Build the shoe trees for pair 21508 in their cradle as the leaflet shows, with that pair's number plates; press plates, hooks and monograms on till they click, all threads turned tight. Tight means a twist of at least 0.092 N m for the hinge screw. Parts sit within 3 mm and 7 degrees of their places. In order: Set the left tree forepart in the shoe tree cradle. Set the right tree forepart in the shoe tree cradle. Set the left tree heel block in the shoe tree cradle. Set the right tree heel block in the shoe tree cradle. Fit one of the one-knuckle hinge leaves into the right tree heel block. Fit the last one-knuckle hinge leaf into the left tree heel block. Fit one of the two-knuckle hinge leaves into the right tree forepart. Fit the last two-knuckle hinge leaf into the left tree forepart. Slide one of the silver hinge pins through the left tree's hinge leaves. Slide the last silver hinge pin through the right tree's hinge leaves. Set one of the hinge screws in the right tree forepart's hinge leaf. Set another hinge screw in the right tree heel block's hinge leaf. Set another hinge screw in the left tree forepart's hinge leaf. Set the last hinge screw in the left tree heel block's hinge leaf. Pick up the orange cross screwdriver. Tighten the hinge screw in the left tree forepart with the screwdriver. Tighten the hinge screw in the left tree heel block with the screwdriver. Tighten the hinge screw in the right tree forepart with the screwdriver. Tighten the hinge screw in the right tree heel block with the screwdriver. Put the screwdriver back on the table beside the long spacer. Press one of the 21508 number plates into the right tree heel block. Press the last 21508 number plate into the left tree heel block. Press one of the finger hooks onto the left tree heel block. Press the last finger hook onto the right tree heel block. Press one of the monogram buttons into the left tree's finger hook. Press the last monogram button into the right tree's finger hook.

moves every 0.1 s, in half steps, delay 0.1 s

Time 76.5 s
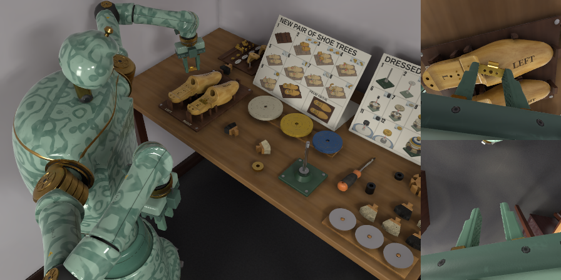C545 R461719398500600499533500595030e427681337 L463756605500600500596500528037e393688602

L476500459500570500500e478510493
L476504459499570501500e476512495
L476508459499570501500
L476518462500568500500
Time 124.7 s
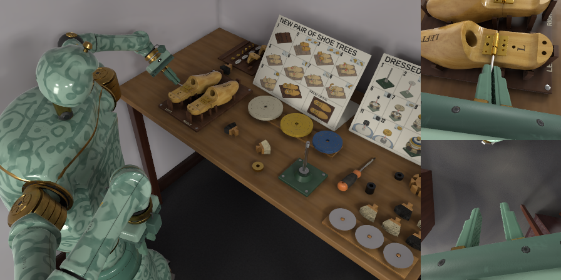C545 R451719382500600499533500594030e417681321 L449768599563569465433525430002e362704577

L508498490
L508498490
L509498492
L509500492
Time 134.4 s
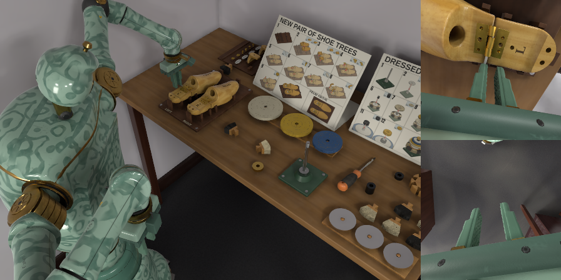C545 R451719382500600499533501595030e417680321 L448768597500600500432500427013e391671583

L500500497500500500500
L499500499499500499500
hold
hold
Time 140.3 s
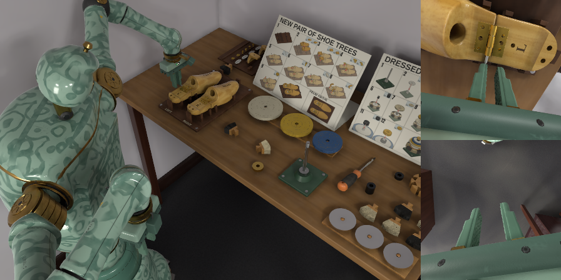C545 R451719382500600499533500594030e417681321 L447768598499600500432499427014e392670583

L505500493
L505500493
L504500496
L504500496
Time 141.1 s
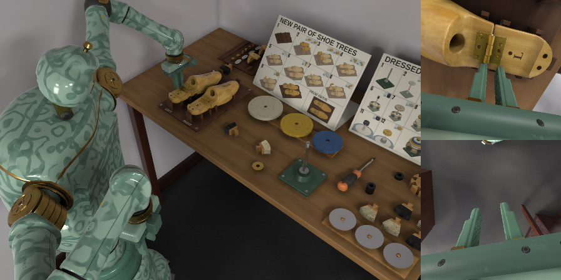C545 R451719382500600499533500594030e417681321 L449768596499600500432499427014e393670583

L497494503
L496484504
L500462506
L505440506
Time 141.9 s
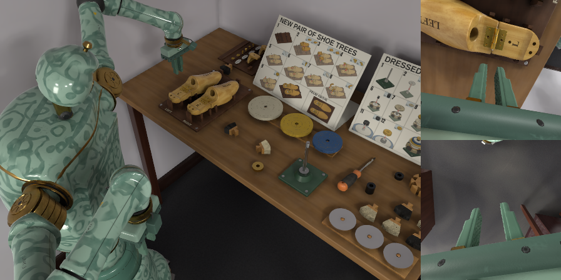C545 R451719382500600499533501594030e417680321 L451749598500600500432500427014e389664579

L503466503
L501488501
hold
hold
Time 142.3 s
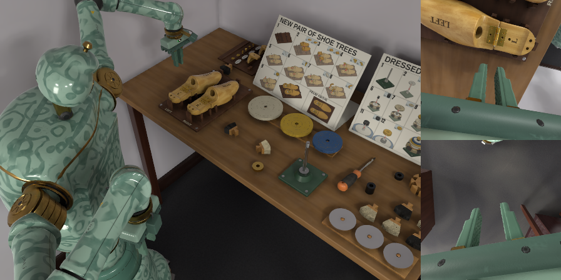C545 R451719382500600499533501594030e417680321 L452743599499600500432500427014e389661578

hold
L501502504500506500500
L509506513500518497500e501524513
L523512525499534496500e503546524
L538520536500552494500e511568533
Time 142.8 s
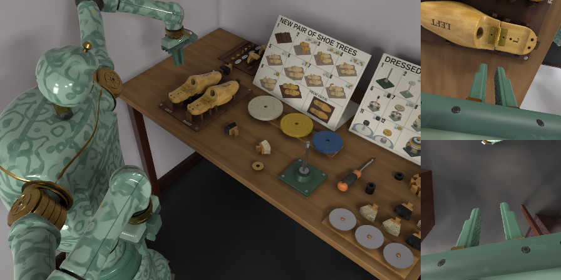C545 R451719382500600499533500594030e417680321 L453744600500600500428500431014e389663579

L553526541503568492500e524584538
L569526540505580490500e539594537
L582524539509588492500e555594531
L593518534513594494500e571590522
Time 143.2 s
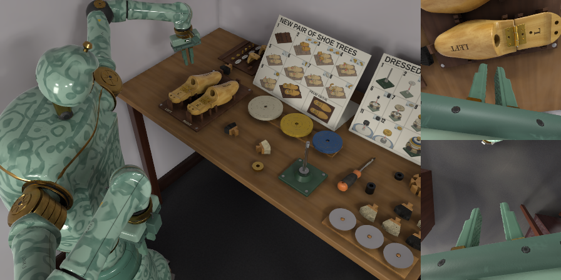C545 R451719382500600499533500595030e417680320 L463748608505600499404504471014e394680586

L601508525516594496500e587580513
L600494515518590499500e589560503
L592480509518580499500
L576474504517566501500
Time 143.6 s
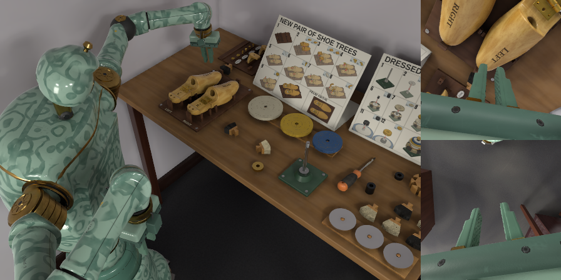C545 R451719382500600499533500594030e417681320 L484751614508600503407506537014e411697589

L557476500513548502500
L535482500510530502500
hold
L503498500
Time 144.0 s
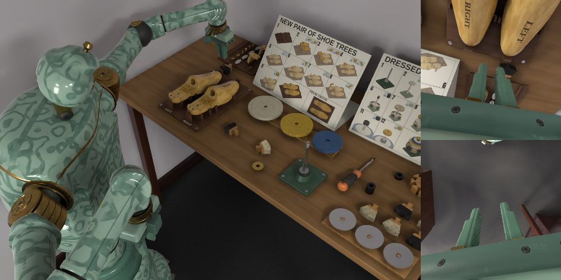C545 R451719382500600499533500594030e417681321 L496746614509599509428500569014e423700587

L500498500501500499500
hold
hold
B502502500
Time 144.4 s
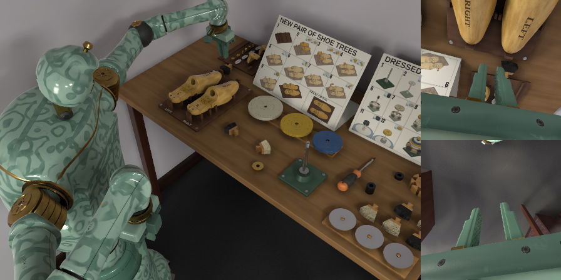C545 R451719382500600499533500594030e417681321 L497746614509599510429500570014e424700587

B505507500
L500502500 B509514500
B514520500
B518526500
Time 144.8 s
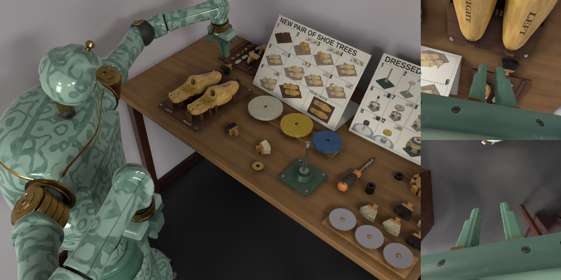C545 R453719384500600500533500594030e420681323 L499745616510599510429500570014e426700589

B522531500
B525535500
B527538500
B528540500
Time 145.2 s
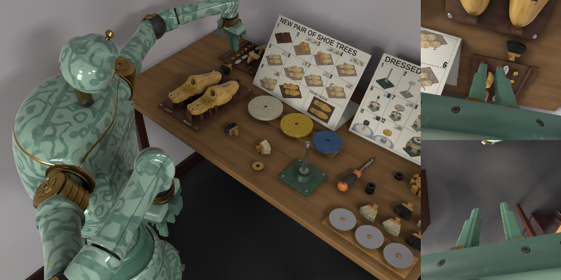C545 R464719396500600499533500594030e430681334 L509746628509599510428500570014e436700601

B529541500
B530543500
B530542500
B528540500
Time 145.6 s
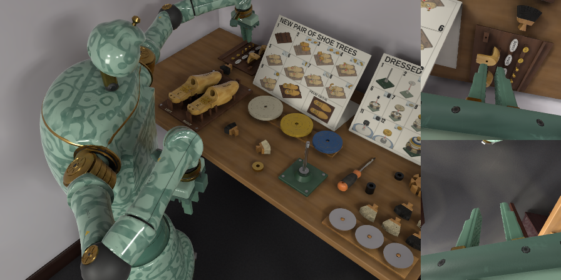C545 R478719412500600499533500594030e444681350 L523746644509599510428500570014e450700617

B526537500
B523533500
B521529500
B517523500
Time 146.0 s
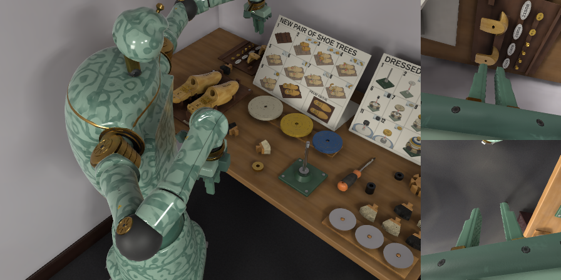C545 R491719426500600499533501594030e457681365 L536746658509599510428500570014e463700631

B513518500
B508512500
hold
hold
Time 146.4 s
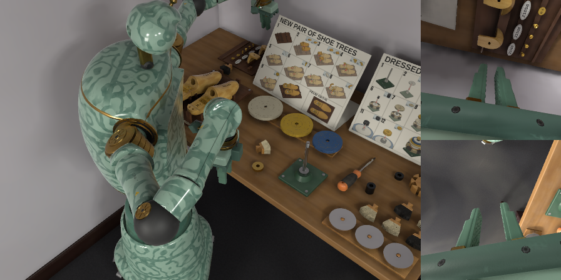C545 R498719434500600499533501594030e463681372 L543746665509599510428500570014e470700638

hold
hold
hold
hold
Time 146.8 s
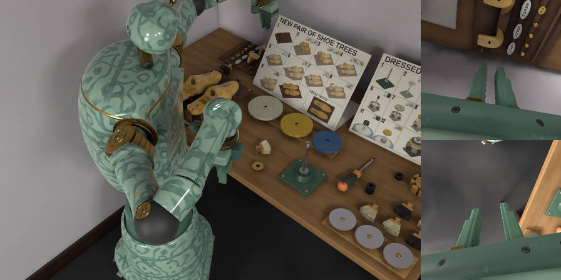C545 R498719433500600499533500594030e464681372 L543746665509599510428500570014e470700638

hold
hold
hold
L511530501
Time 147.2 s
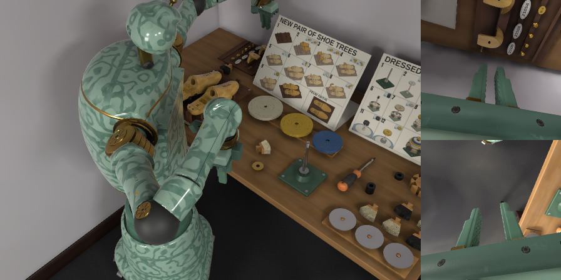C545 R498719433500600499533500594030e464681372 L543746665509599510428500570014e470700638

L523560498
L533580497
L534582499
L523574498
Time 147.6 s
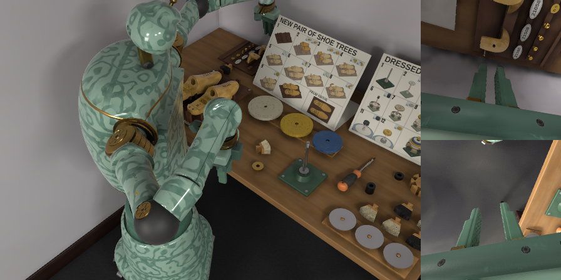C545 R498719433500600499533500594030e463681372 L547756665509599510428500570014e474703637

L513554499
L504528499
hold
hold
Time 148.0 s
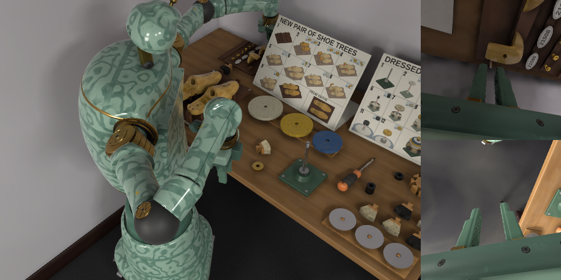C545 R498719433500600499533500594030e463681372 L551768665509599510428500570014e478706635

hold
hold
L504512504500498500500
L507524507
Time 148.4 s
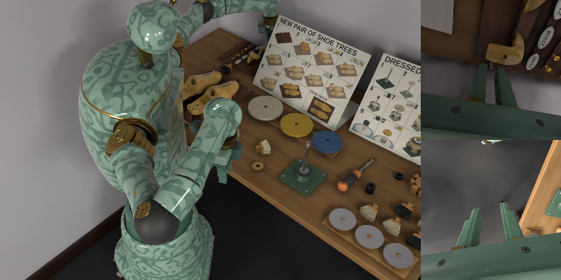C545 R498719433500600499533500594030e463681372 L551768665509599510428500570014e478706635

L505530506
L500526503
L499514501
hold
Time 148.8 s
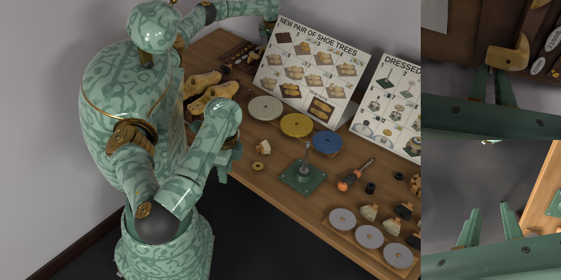C545 R498719433500600499533501594030e464681372 L552774666509599510428500569014e480709634

hold
L499500499499500499487
hold
L500498500
hold
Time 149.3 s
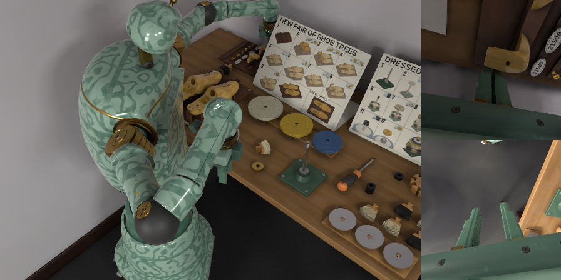C545 R498719433500600499533500594030e464681372 L551774666510599509428500569002e480709634

hold
hold
L499478499
L497454500
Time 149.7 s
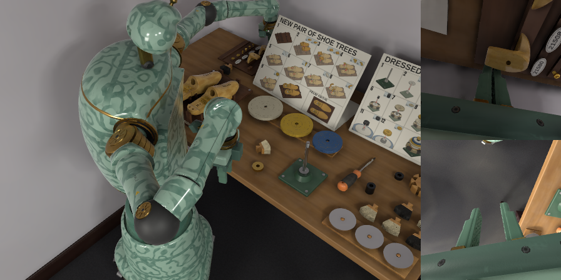C545 R498719433500600499533500594030e464681372 L552774666510599509428501569002e480709634

L496434501
L490428501
L482440495500508503500
L474454489500516503500
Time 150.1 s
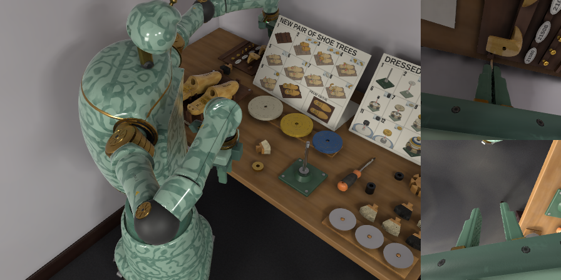C545 R498719433500600499533501594030e464681372 L551762666510599509428501569002e478705636

L467474481500526500500
L460490474500532500500
L456498470499536499500
L456498467497538500500
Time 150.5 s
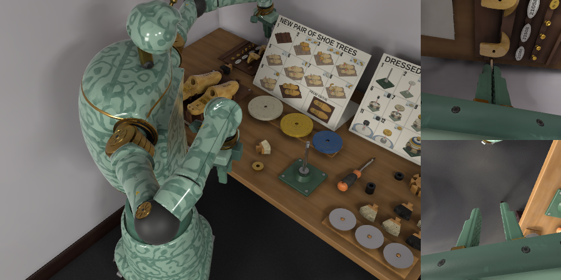C545 R498719433500600499533501594030e464681372 L544756663511599509441500581002e469701639

L459500464499538501500
L461502463499536501500
L464502460500536500500
L465502456500538500500e459490502
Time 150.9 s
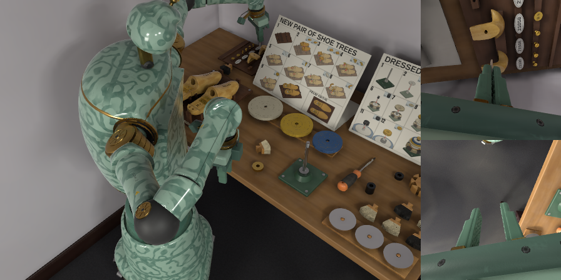C545 R498719433500600499533501594030e464681372 L536756655513599505464500593002e458696640

L467502455499538501500
L470504452497538500500
L473508452500536500500
L475512455500534500500
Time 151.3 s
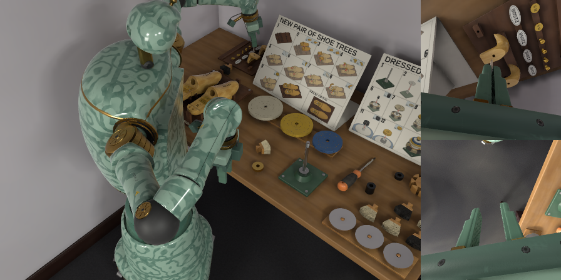C545 R498719433500600499533501594030e464681372 L529757646514599501491500600002e450694641

L482526465499526501500
L490540477499516501500
L495550488
L500546494
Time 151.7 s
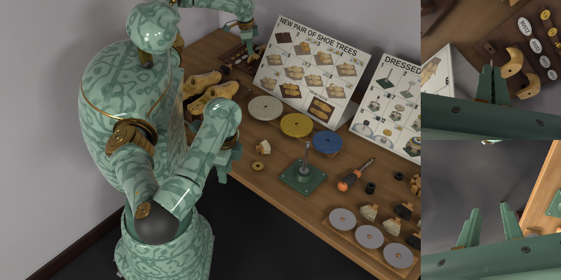C545 R498719433500600499533500594030e464681372 L525762638513599498510501599002e447693641

L501528499
L500510500
hold
hold
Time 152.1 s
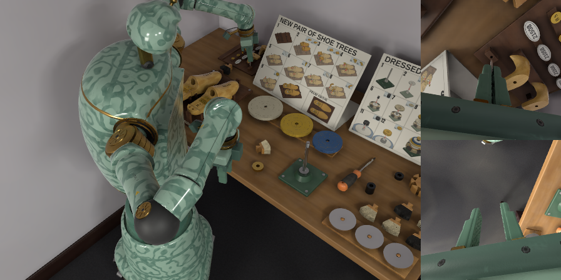C545 R498719433500600499533500594030e464681372 L525769638513599498511501599002e449694641

hold
L499502499
L499508499
L499510499
L499510499
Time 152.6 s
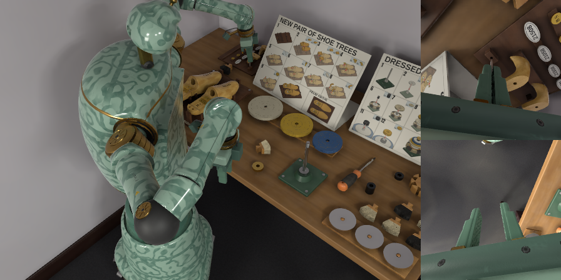C545 R498719433500600499533500594030e464681372 L525769638513599498511501599002e449694641

L499512499
L500512500
L500510500
L500510500
